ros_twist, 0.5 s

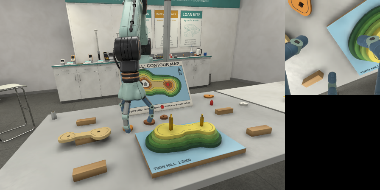R 563 -214 891, 1 1 -100, 90 44 1, 96, tips 0 -56 147, 49 28 147, -49 28 146. Base. Camera 1024 -304 1128, -92 25 -28, 28 96 -5

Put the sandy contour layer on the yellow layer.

twist: {linear: {x: -0.038, y: -0.070, z: -0.001}, angular: {x: 0.00, y: 0.00, z: -1.61}}
gripper: {position: 0.096}
thumb: {thumb_x: 0.000, thumb_y: 0.000, thumb_z: 0.000}
index: {index_x: 0.000, index_y: 0.000, index_z: 0.000}
middle: {middle_x: 0.000, middle_y: 0.000, middle_z: 0.000}
cmd_vel: {linear: {x: 0.000, y: 0.000}, angular: {z: 0.000}}
